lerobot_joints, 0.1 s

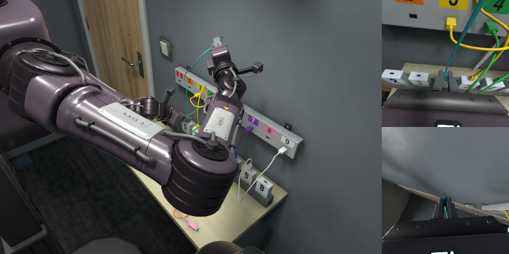R joints 62 69 -84 108 24 22 150, 578 -124 475, 54 81 22, 38 0 -93, 8. L joints 36 22 -85 87 33 -60 -124, 560 13 114, 81 0 -59, 0 -100 0, 11. Torso joints 948. Base. Camera 17 -689 796, 49 60 -63, 78 -63 0
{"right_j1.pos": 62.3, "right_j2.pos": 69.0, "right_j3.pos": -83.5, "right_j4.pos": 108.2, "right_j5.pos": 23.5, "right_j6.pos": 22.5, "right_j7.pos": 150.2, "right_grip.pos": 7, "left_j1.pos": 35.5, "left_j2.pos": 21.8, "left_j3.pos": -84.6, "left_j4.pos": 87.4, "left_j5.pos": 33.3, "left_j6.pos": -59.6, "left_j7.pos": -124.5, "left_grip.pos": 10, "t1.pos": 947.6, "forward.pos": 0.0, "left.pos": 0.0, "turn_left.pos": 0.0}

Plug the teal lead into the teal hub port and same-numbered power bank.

{"right_j1.pos": 62.3, "right_j2.pos": 68.8, "right_j3.pos": -83.5, "right_j4.pos": 108.0, "right_j5.pos": 23.4, "right_j6.pos": 22.5, "right_j7.pos": 150.4, "right_grip.pos": 0, "left_j1.pos": 34.8, "left_j2.pos": 21.5, "left_j3.pos": -83.8, "left_j4.pos": 86.4, "left_j5.pos": 31.8, "left_j6.pos": -59.1, "left_j7.pos": -123.9, "left_grip.pos": 0, "t1.pos": 947.1, "forward.pos": 0.0, "left.pos": 0.0, "turn_left.pos": 0.0}
